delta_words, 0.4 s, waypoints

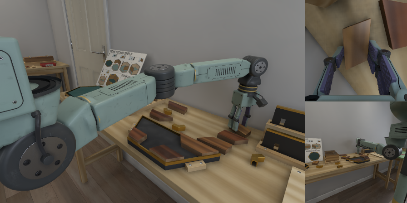R 371 346 610, 0 100 0, -95 0 -33, 49. Camera 377, 1 38 93, 100 -2 0

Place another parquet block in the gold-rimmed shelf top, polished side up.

R left 6 up 38 near 1 tipaway 0 close 6
